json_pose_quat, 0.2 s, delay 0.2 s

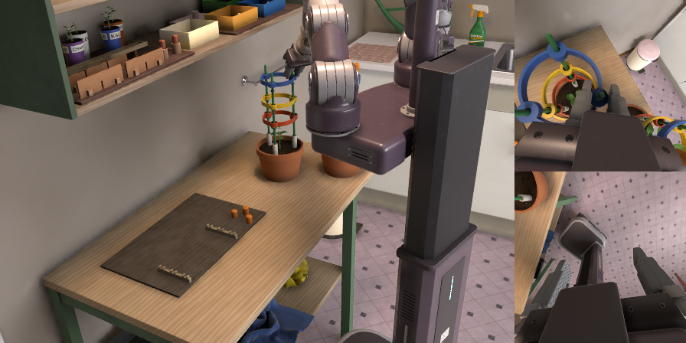R 131 -406 401, 0 0 -100, -58 -82 0, 94. L 536 -179 384, 62 -25 -75, -37 -93 -1, 27. Base. Camera -712 1148 977, 65 -59 -47, -69 -72 -6
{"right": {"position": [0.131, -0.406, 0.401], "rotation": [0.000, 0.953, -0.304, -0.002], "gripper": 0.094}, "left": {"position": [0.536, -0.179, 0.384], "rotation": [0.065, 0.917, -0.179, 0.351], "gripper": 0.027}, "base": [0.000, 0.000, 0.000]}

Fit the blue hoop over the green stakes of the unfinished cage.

{"right": {"position": [0.130, -0.406, 0.401]}, "left": {"position": [0.535, -0.178, 0.373], "gripper": 0.000}, "base": [0.000, 0.000, -0.001]}
